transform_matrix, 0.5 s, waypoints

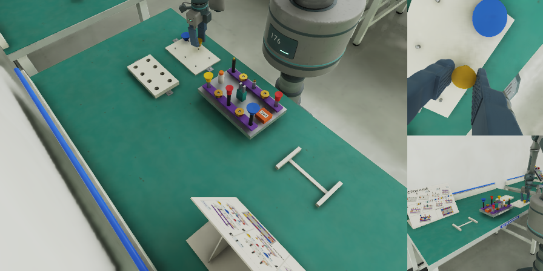R 360 -260 862, 1 0 -100, -96 -28 -1, 30. Base. Camera 941 549 1652, -31 -45 -84, -79 61 -3
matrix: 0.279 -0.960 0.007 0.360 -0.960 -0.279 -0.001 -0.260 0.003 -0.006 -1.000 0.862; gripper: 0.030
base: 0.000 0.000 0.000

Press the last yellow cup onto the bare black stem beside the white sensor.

matrix: 0.280 -0.960 0.006 0.370 -0.960 -0.280 -0.001 -0.133 0.003 -0.006 -1.000 0.970; gripper: 0.000
